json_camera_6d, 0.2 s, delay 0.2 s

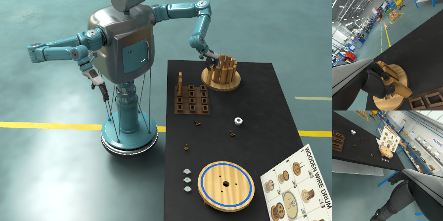R -337 -89 1600, -2 72 69, 69 51 -51, 96, tips 15 -12 123, 21 106 124, 4 106 125. L 272 -256 1911, -3 72 70, -96 18 -22, 2, tips 15 -35 124, 16 -60 125, 7 -44 64. Base. Camera 2157, 2 -72 -69
{"right": {"position": [-0.337, -0.089, 1.600], "rotation": [0.722, -0.468, 0.509, 0.691, 0.513, -0.509], "gripper": 0.096, "thumb": [0.015, -0.012, 0.123], "index": [0.021, 0.106, 0.124], "middle": [0.004, 0.106, 0.125]}, "left": {"position": [0.272, -0.256, 1.911], "rotation": [0.288, 0.672, -0.683, -0.957, 0.183, -0.224], "gripper": 0.002, "thumb": [0.015, -0.035, 0.124], "index": [0.016, -0.060, 0.125], "middle": [0.007, -0.044, 0.064]}, "base": [0.000, 0.000, 0.000]}

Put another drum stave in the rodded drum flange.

{"right": {"position": [-0.337, -0.089, 1.600], "rotation": [0.722, -0.468, 0.509, 0.691, 0.514, -0.508], "gripper": 0.096, "thumb": [0.015, -0.012, 0.123], "index": [0.021, 0.106, 0.124], "middle": [0.004, 0.106, 0.125]}, "left": {"position": [0.283, -0.306, 1.965], "rotation": [0.413, 0.639, -0.649, -0.910, 0.274, -0.310], "gripper": 0.000, "thumb": [0.016, -0.048, 0.119], "index": [0.018, -0.048, 0.121], "middle": [0.007, -0.045, 0.063]}, "base": [0.000, 0.000, 0.000]}
